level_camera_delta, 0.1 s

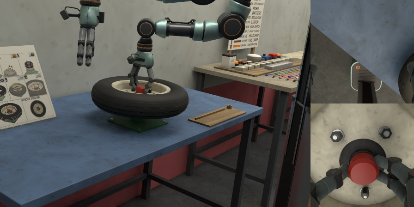R -20 382 1574, 0 100 1, -78 0 63, 32, tips 0 -25 145, 12 24 146, -12 25 146. L -181 213 1210, 0 100 0, -2 0 100, 126, tips 0 75 145, 12 -74 147, -12 -74 147. Base. Camera 528, 2 27 96, 100 -9 0

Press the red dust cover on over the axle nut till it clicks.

R500506500500500500485t500520493i500484495m500483495 L500500500 B500500500
